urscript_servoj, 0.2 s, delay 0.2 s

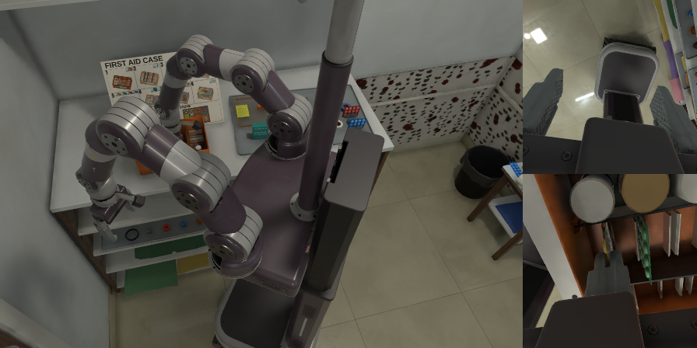R joints 3 45 34 77 0 24 -38, 477 -210 71, 0 0 -100, 57 -82 0, 3. L joints -2 23 20 108 0 29 2, 419 180 212, 0 0 -100, 0 -100 0, 94. Torso joints 816. Base. Camera -130 559 1168, 20 -57 -80, -93 -36 2
servoj([0.0507, 0.7802, 0.5962, 1.3452, 0.0050, 0.4230, -0.6582]) # right
rq_move(247) # right
servoj([-0.0262, 0.4055, 0.3499, 1.8835, -0.0021, 0.5026, 0.0280]) # left
rq_move(0) # left
set_torso([0.816])
set_base([0.000, 0.000, 0.0000])

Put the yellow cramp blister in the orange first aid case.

servoj([0.0510, 0.8077, 0.5996, 1.3276, 0.0051, 0.4073, -0.6586]) # right
rq_move(255) # right
set_base([0.000, 0.000, -0.0001])
